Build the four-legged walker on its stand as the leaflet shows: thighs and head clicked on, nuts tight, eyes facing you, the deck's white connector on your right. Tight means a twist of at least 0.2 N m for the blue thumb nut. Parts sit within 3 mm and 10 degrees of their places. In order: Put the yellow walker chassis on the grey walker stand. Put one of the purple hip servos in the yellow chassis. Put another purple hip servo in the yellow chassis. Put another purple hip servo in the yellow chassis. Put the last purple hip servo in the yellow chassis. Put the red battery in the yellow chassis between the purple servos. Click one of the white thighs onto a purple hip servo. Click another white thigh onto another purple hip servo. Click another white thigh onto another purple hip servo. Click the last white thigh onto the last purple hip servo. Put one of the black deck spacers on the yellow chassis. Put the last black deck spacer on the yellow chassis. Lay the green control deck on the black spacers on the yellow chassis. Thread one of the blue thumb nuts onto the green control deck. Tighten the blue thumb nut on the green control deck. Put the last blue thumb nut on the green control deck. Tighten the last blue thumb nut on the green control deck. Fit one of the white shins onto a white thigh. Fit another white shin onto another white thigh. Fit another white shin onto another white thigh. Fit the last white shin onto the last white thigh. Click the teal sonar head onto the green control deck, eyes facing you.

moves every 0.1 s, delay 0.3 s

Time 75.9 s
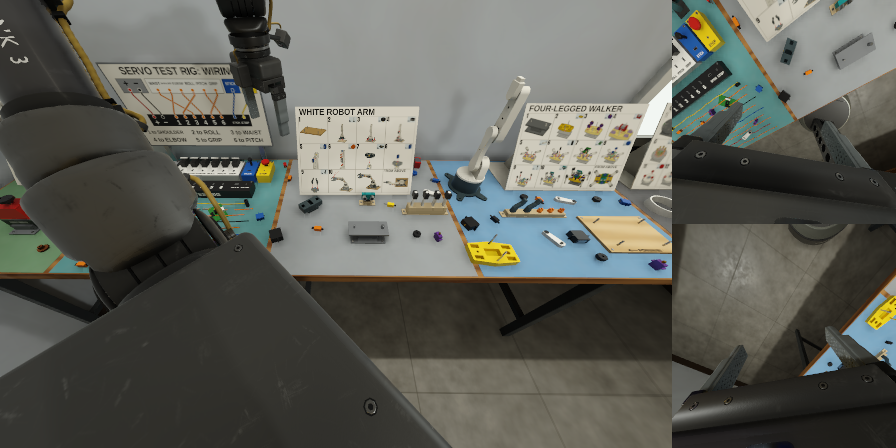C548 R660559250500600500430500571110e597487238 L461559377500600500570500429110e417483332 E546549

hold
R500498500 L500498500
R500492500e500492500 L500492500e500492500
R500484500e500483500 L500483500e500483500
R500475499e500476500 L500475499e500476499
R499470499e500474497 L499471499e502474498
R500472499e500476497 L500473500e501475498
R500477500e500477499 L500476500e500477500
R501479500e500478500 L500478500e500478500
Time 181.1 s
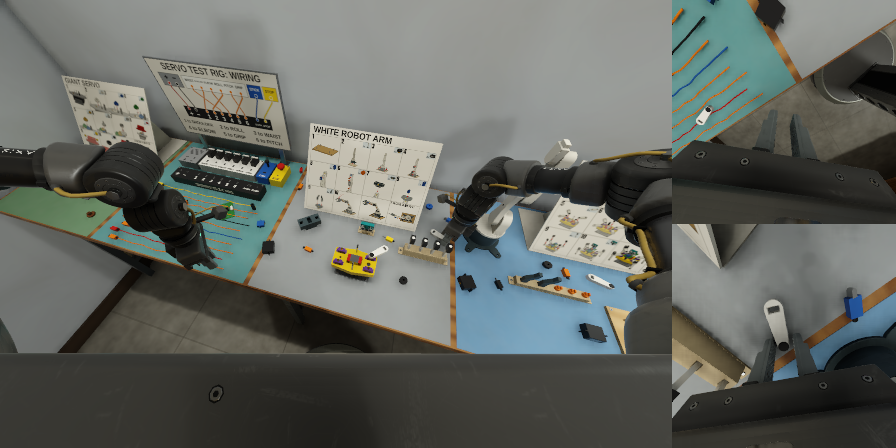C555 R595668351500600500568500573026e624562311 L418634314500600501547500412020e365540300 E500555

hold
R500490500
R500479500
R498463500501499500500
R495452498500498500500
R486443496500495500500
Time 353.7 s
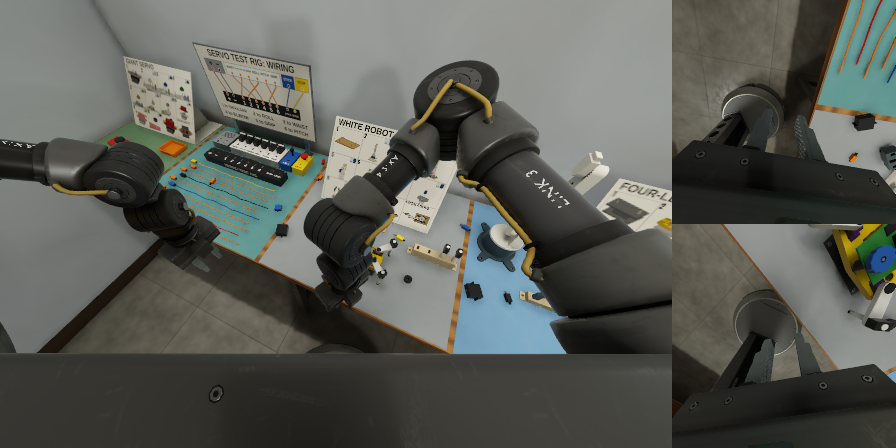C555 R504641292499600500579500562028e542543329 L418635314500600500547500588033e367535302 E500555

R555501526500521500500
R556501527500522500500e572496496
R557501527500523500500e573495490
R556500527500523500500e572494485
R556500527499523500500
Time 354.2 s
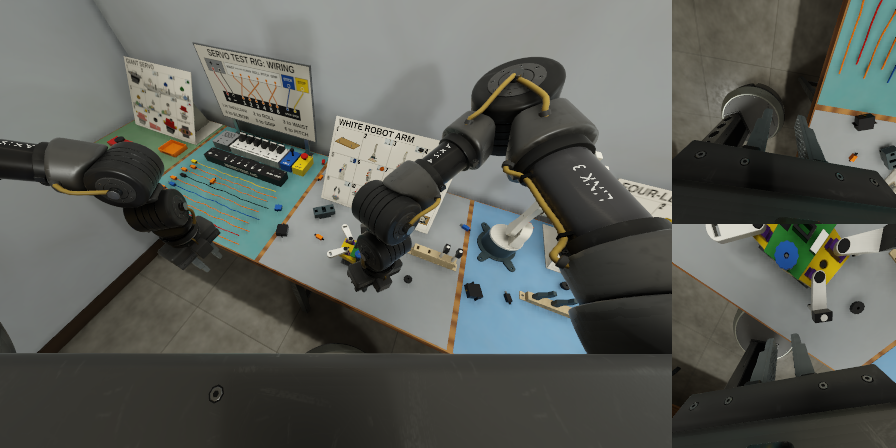C555 R523641302499600500592501539021e567542332 L418635314500600500547500588033e367535301 E500555

R556501527499523499500
R557502527500523499500
R556501527501522499500
R555500526500522500500
R552500525500521500500e541496471
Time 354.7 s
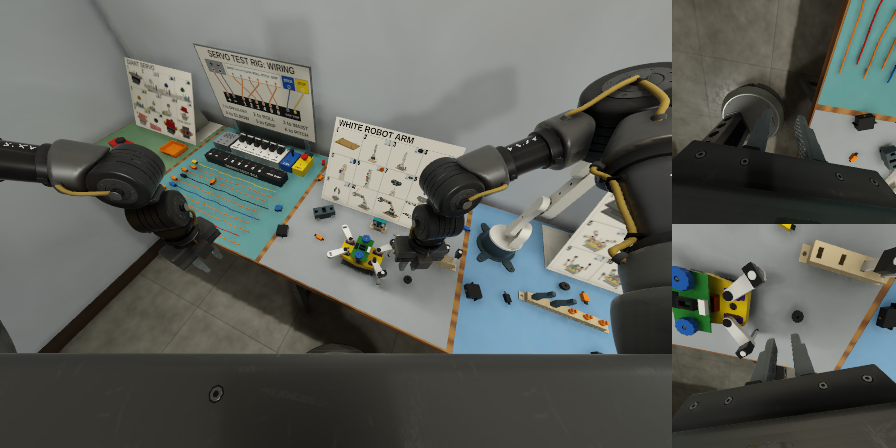C555 R551643316499600499600501500021e603541324 L418635314500600500547500588033e367535302 E500555

R547501523500519500500e534501474
R536501518500514499500e524507481
R525500513500510499500e516509487
R512500506
R505500502501502500500
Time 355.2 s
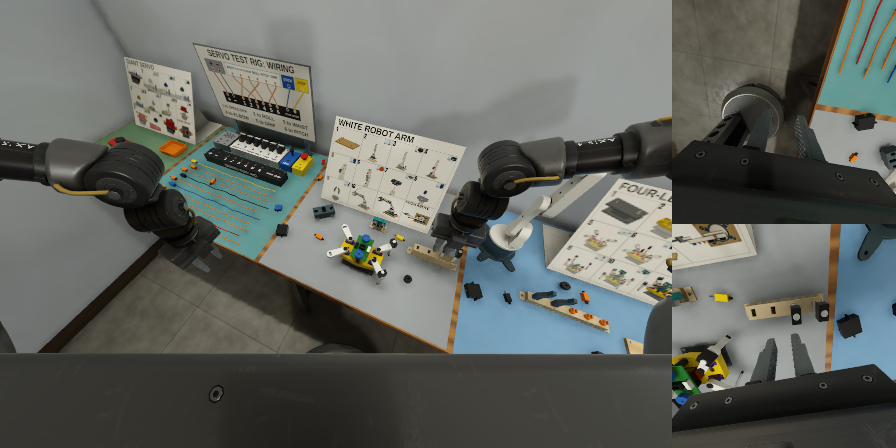C555 R577643328499600500594501465021e625540310 L418635314500600500547500588033e367535302 E500555

hold
hold
hold
hold
hold
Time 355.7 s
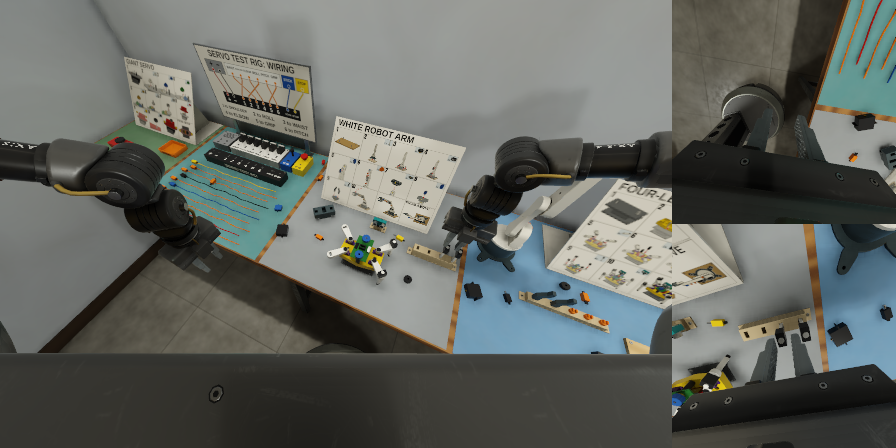C555 R584643332499600500590501456021e630543306 L418635314500600500547500588033e367535302 E500555

R497506500
R496512500
R496518500
R498517501500499500500
R499512501
hold
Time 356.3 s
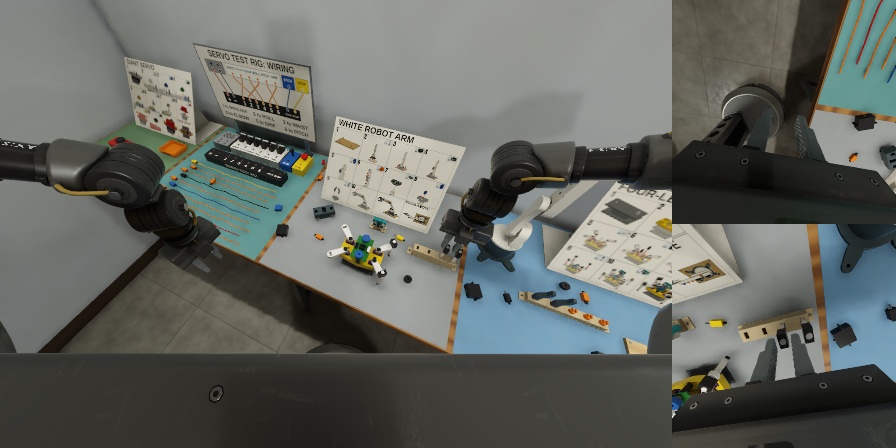C555 R583646332500600500590500456021e629545307 L418635314500600500547500588033e367535302 E500555

hold
R501499499500500500479
hold
hold
R500500500
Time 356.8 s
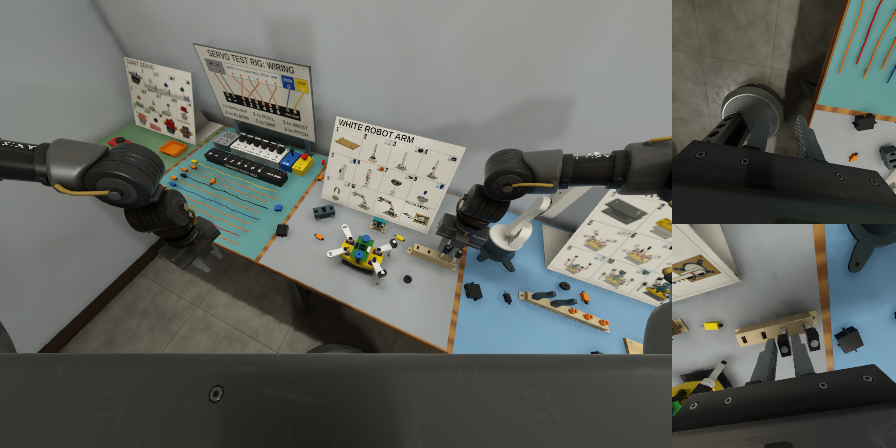C555 R583650332500600500590501457021e628548308 L418635314500600500547500588033e367535302 E500555

hold
hold
R500491500
R499479500
R498463500
R494452500500499500500
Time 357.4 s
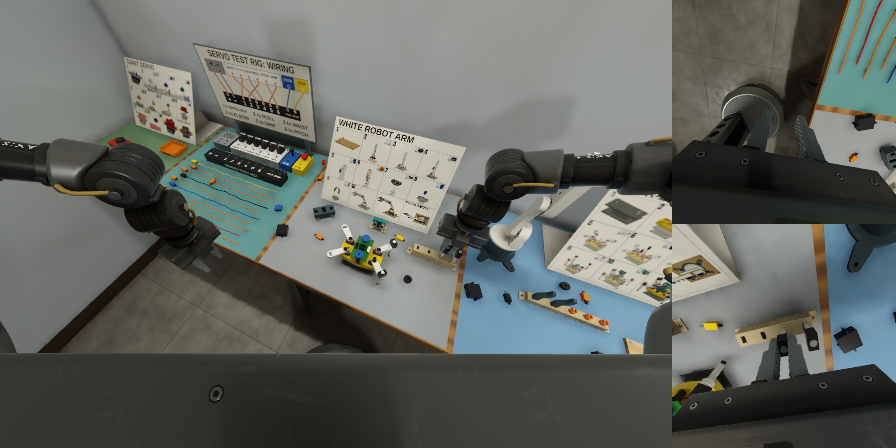C555 R583650332500600500590500457012e629548308 L418635314500600500547500588033e367535302 E500555

R484445500500496500500
R471446499499493499500e483462509
R455457498499488499500e468466520
R443471498499485499500e456474528
R436486498499483500500e448486532
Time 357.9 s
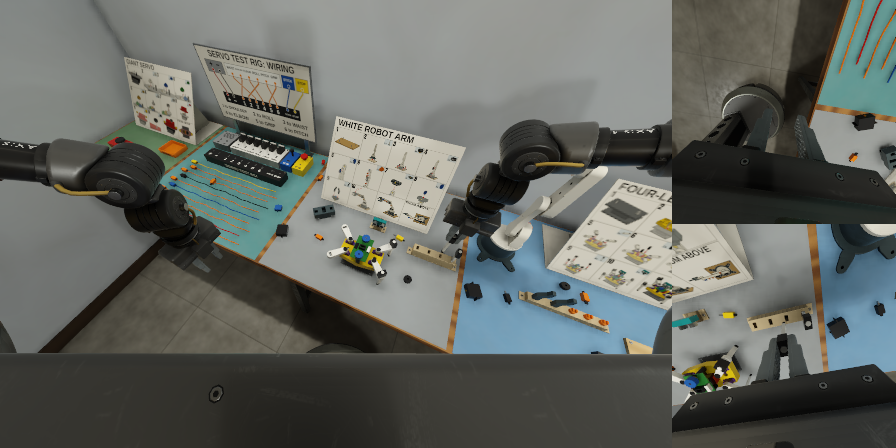C555 R580632332499600501591501459012e629537306 L418635314500600500547500588033e367535302 E500555

R434495498500483500500e443493532
R434500497500483500500e440498530
R433501497500483501500e438498525
R433500498500483501500
R433499498500483501500
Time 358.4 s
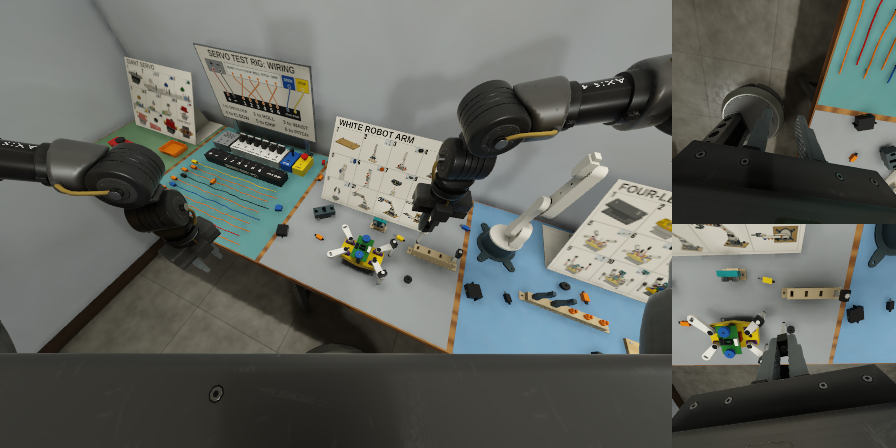C555 R554619331501600500598499482012e608526319 L419635314500600500547500588033e368535302 E500555

R433499497500483500500
R434501497500483500500
R438501498500483500500
R444503498500485501500e445501499
R458512499501489501500
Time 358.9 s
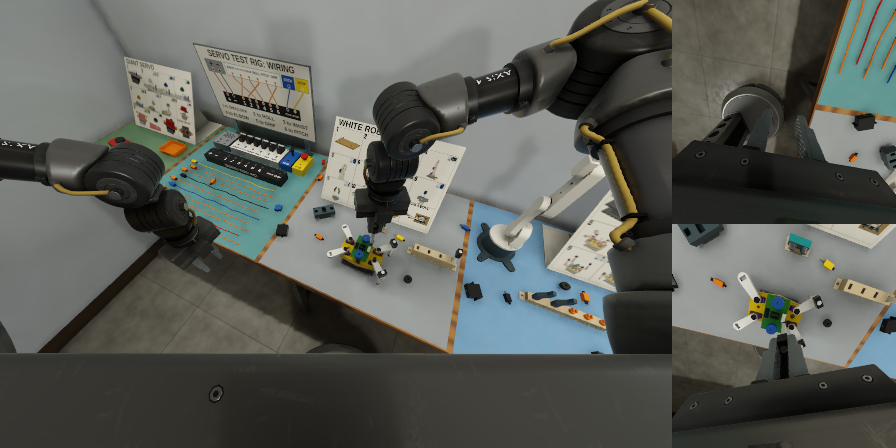C555 R521619330501600500599499511012e576526329 L419635314500600500547500588033e367535302 E500555

R474523499501493501500
R488528499
R497525500500499500500
R501515500
R501506500
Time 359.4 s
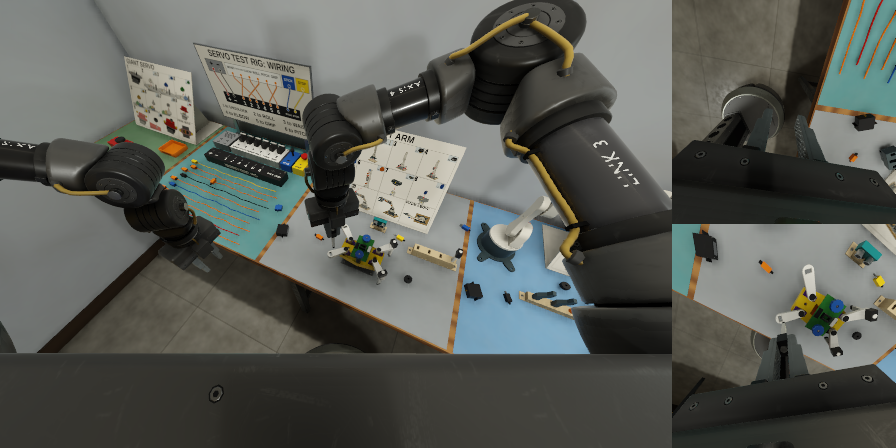C555 R497623329501600500595499533012e552529329 L419635314500600500547500588033e368535302 E500555

hold
hold
hold
hold
hold
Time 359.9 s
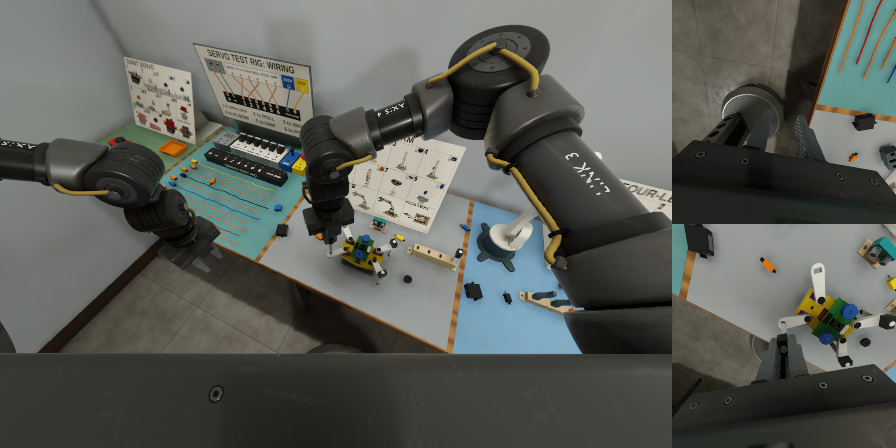C555 R496630329501600500594499533012e550534330 L419635314500600500547500588033e367535302 E500555

hold
R500501499500500501500
R500503498
R501504499
R501504500
R500505500
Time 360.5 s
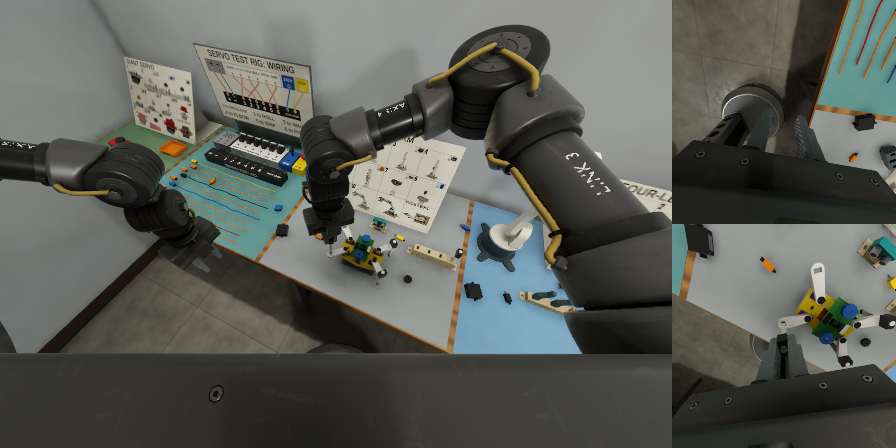C555 R496630329500600500594500533012e550534330 L419635314500600500547500588033e367535302 E500555

R500507500
R500505500
hold
hold
R500507499
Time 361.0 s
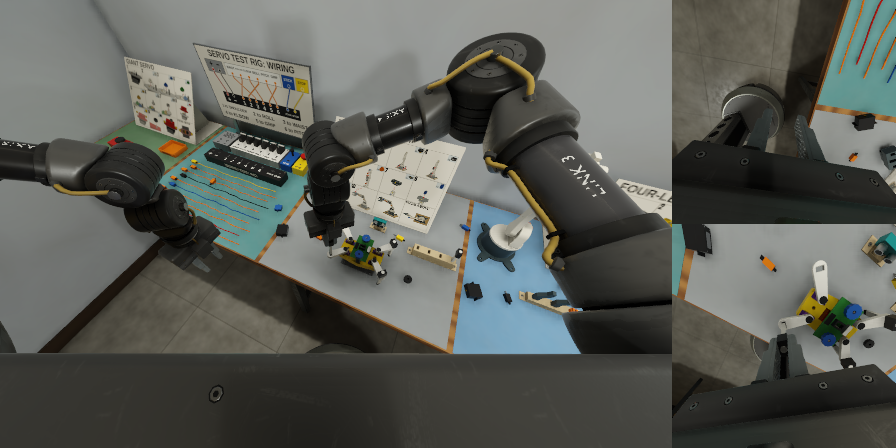C555 R496633328500600500594500533012e550536330 L419635314500600500547500588033e367535302 E500555

R500515499
R500522499
R500526501
R500525500
R500522500
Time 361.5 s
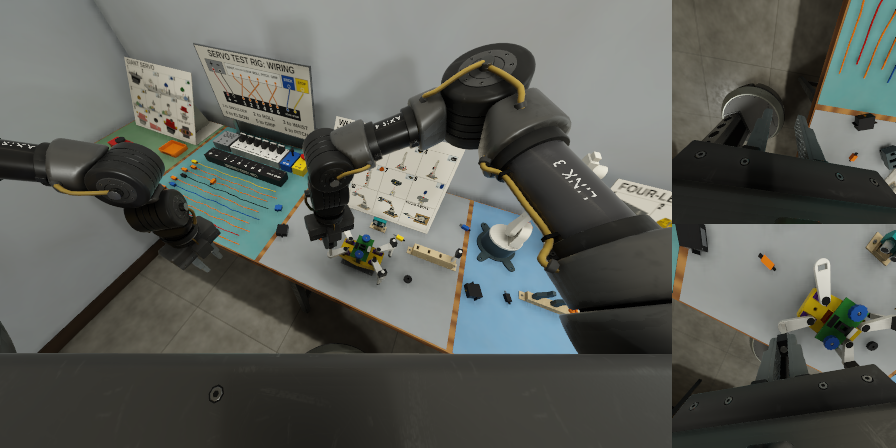C555 R496637328500600500594500533012e550538331 L418635314500600500547500588033e367535302 E500555

R500516499
R501511500
hold
R500502500
hold
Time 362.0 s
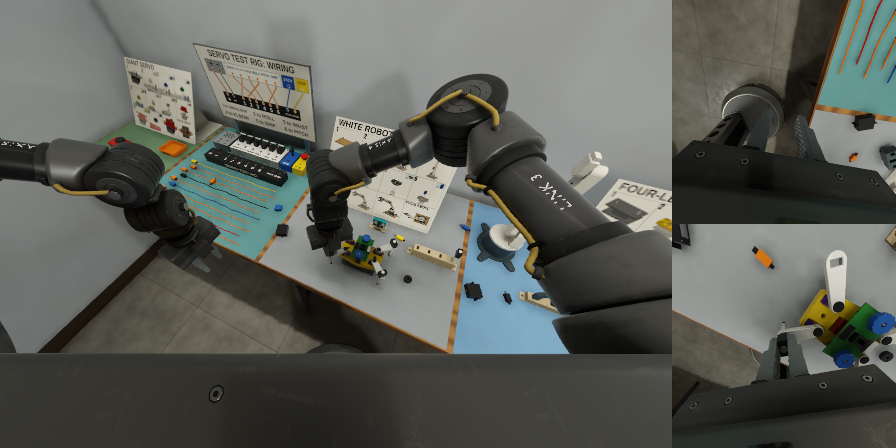C555 R496648328500600500594500533012e548547331 L418635314500600500547500588033e367535302 E500555

hold
R500500500500499501510
R500500500500499501508
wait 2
R500496500
R500489500
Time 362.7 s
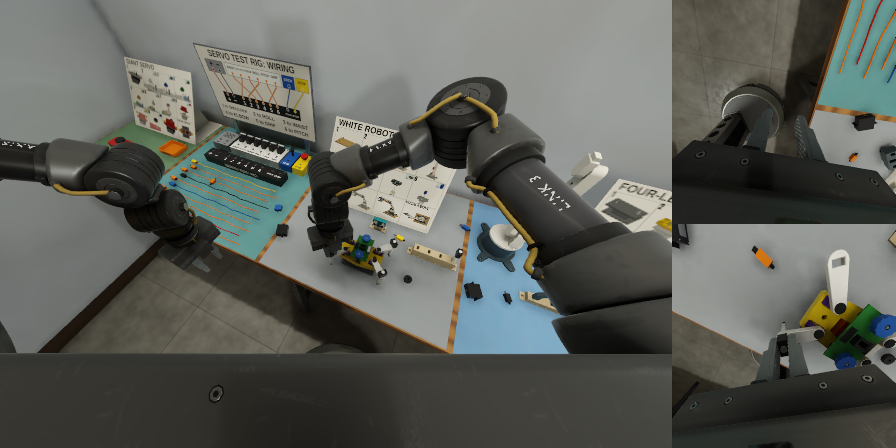C555 R496648328499600500594501534019e549548331 L419635314500600500547500588033e367535302 E500555

R500484500
R501482500
R501486499
hold
hold
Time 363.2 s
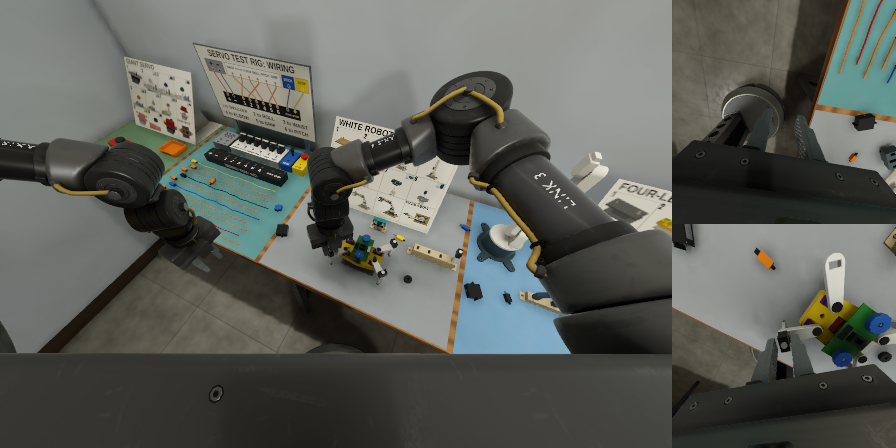C555 R496645328499600500594501534020e549546331 L419635314500600500547500588033e367535302 E500555

hold
R509498500500502500500
R520495500500504500500e518492502
R536491500500507500500
R548489500500509500500
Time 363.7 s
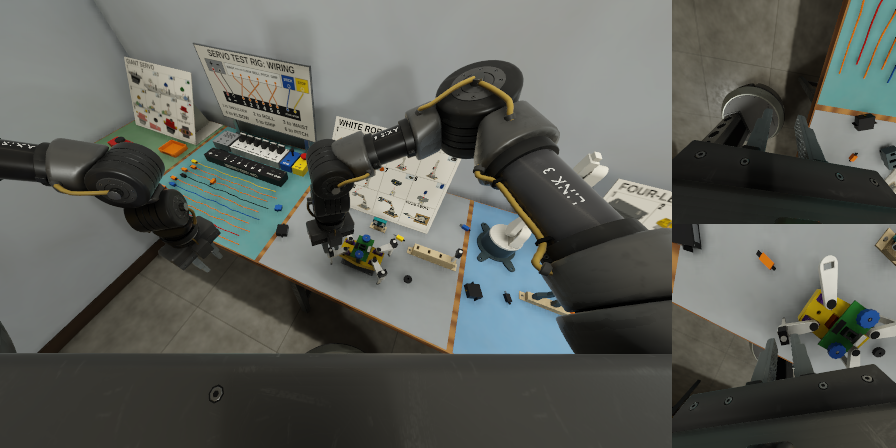C555 R496642328499600500594501534020e550543331 L419635314500600500547500588033e367535302 E500555

R559488500500511500500
R563488500500513499500
R566492499499514499500
R566497499499515499500e563494487
R567503499499516500500e563498483
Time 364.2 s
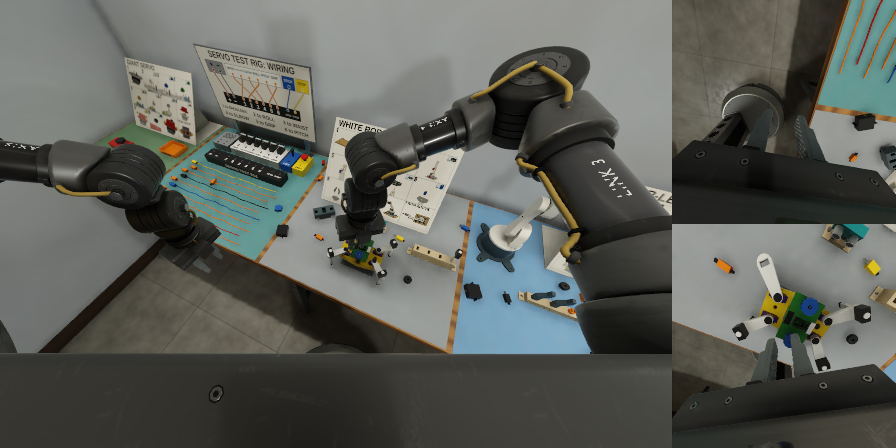C555 R517638328499600501598501520020e568539332 L418636314500600500547500588033e367536302 E500555

R567506499500517500500
R566507499500517500500
R567509499500518499500
R567509499500518499500
R565508499500517499500e552503465
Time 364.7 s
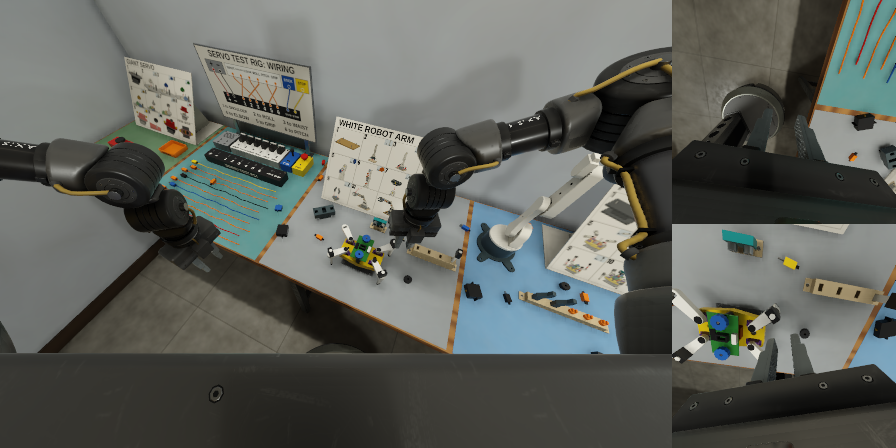C555 R549637328499600500600501494020e599537325 L419635314500600500547500588033e367535302 E500555

R562508499500516499500
R556506500500515500500
R544505500500512500500
R530504500500508499500
R515502500500504499500
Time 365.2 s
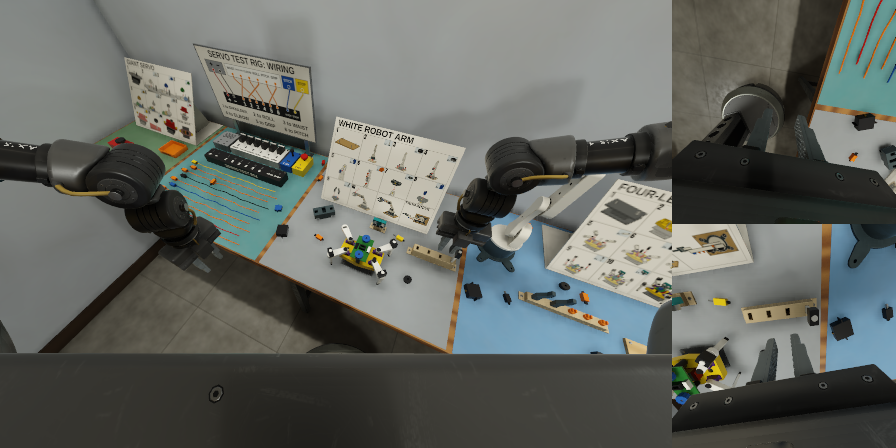C555 R581641328500600500594500465020e626540309 L418635314500600500547500588033e367535302 E500555

hold
hold
hold
hold
hold
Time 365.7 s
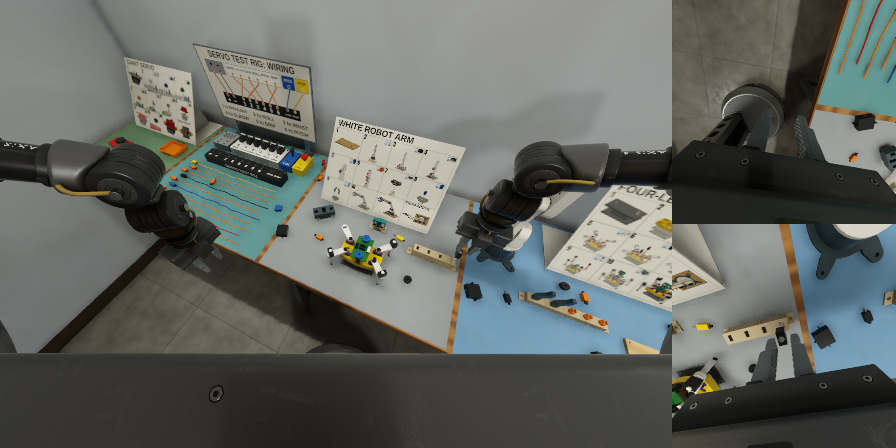C555 R592643328500600500590500456020e636542300 L418635314500600500547500588033e367535302 E500555

hold
hold
R499507500500499500500
R498515501
R499519500
R499518501
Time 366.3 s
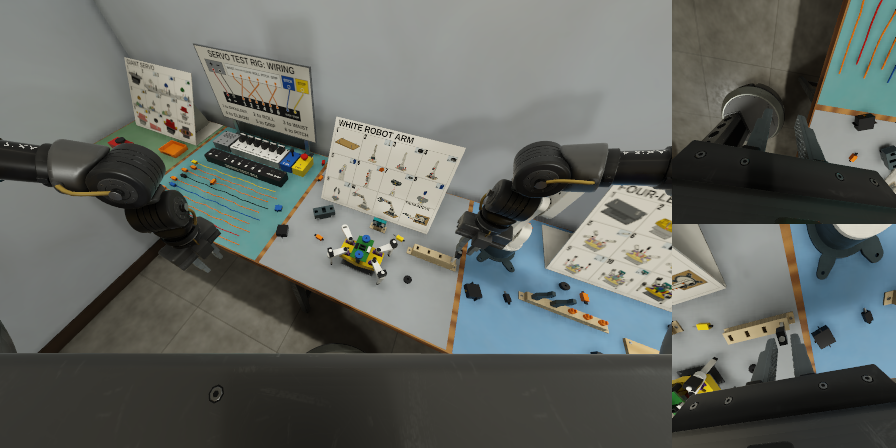C555 R592643328500600500590500456020e636542300 L418635314500600500547500588033e367535302 E500555

R500512500
hold
hold
R500499499500500500480
hold
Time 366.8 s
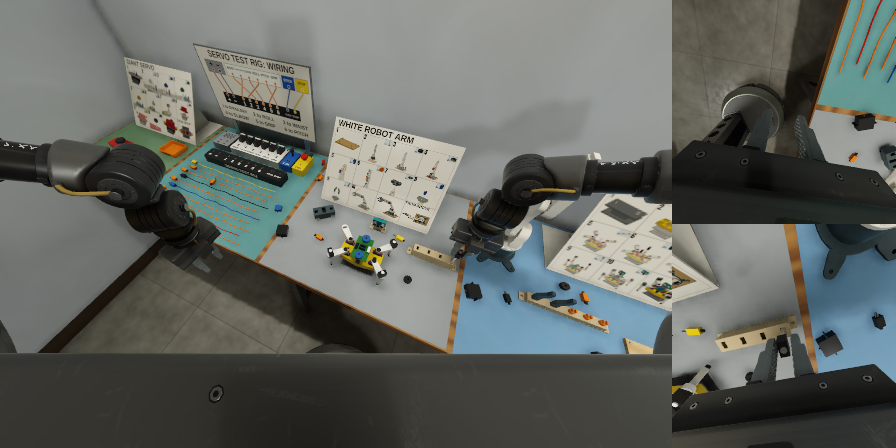C555 R591650328500600500590500457020e634547302 L418635314500600500547500588033e367535302 E500555

R500500500
hold
hold
hold
R500491500
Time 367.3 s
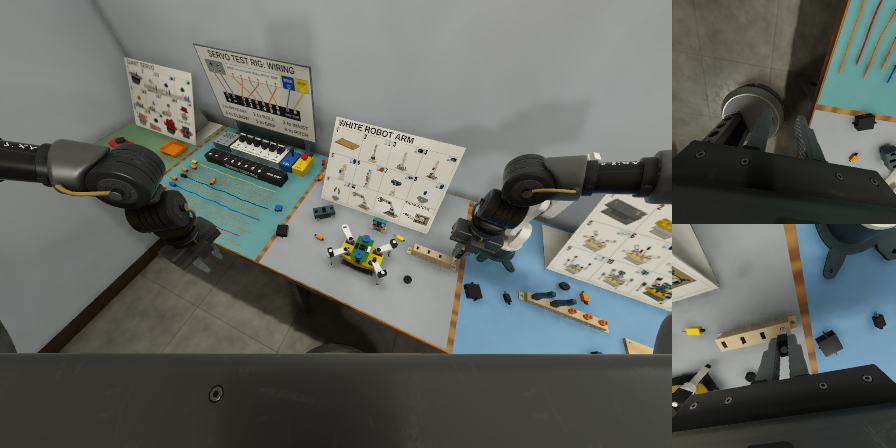C555 R591650328500600500590500457012e634547302 L418635314500600500547500588033e367535302 E500555

R500480500
R499463500
R495451501500501500500
R485444504500504500500
R472446508499507500500e481464512
R457457513499511499500
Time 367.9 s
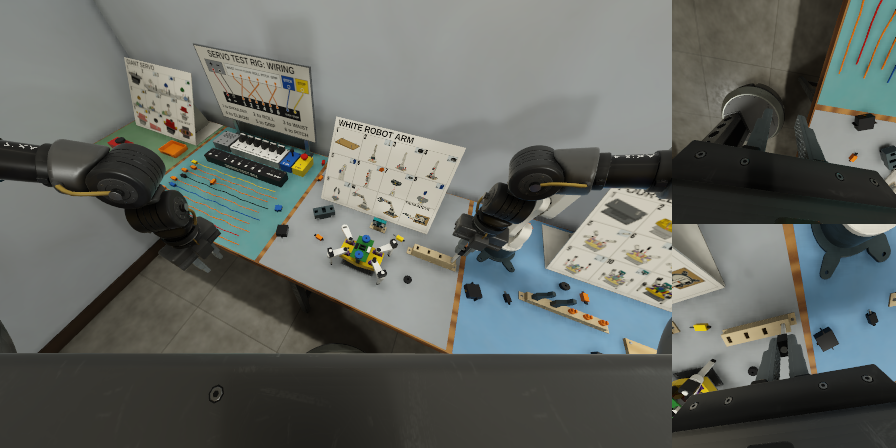C555 R591643328500600500590500457012e635543301 L418635314500600500547500588033e367535302 E500555

R445471517499514499500
R438486518500516500500
R436495519500517501500
R435499519500517501500e444496534
R435500519500517501500
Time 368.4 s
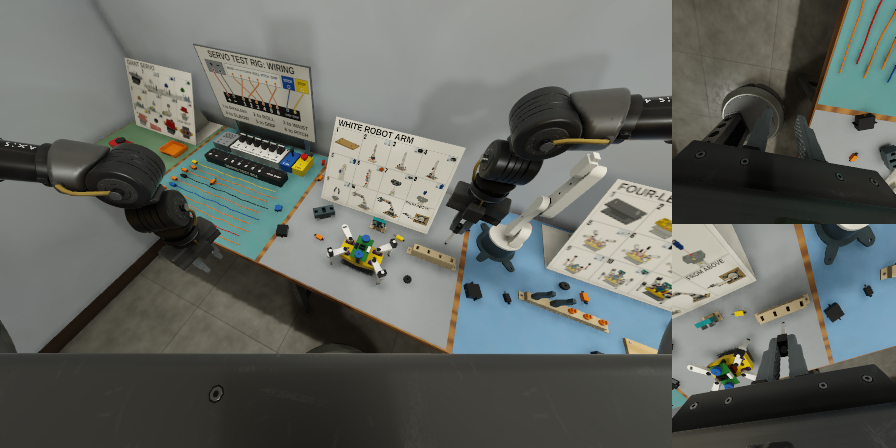C555 R576620333501600500583499444012e625528308 L418635314500600500547500588033e367535302 E500555

R436500519501517500500
R435500518501517500500e439502522
R435500518501517500500e436493516
R436499518501516500500e435495512
R440499518500515501500e439500508
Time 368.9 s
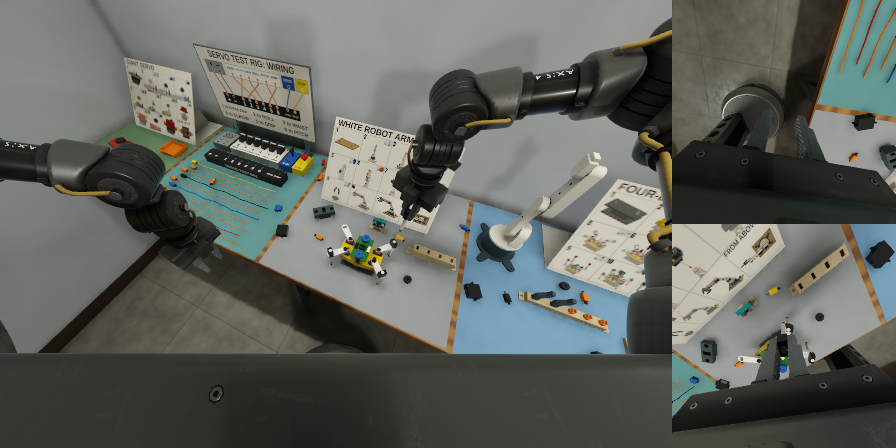C555 R544619342500600500564500423012e597527324 L418635314500600500547500588033e367535302 E500555

R446502515500514501500
R460513512501511501500
R475523508501507500500
R489528504
R497525502
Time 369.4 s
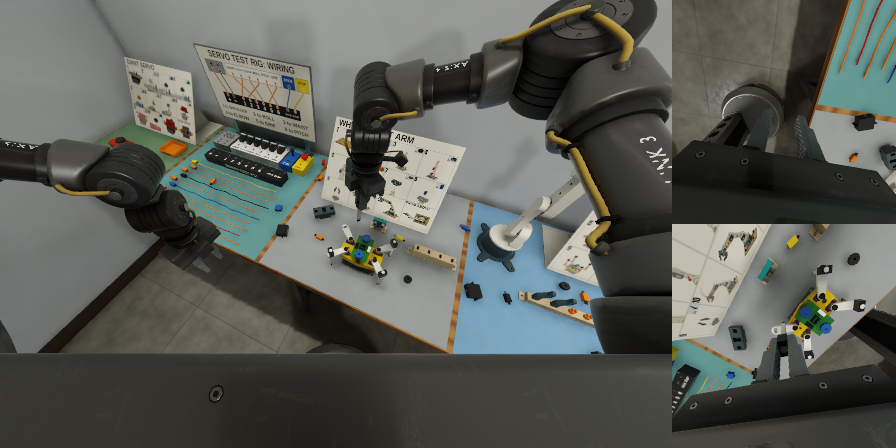C555 R514619350500600499541499409012e567527330 L419635314500600500547500588033e368535302 E500555

R501516500
hold
hold
hold
hold
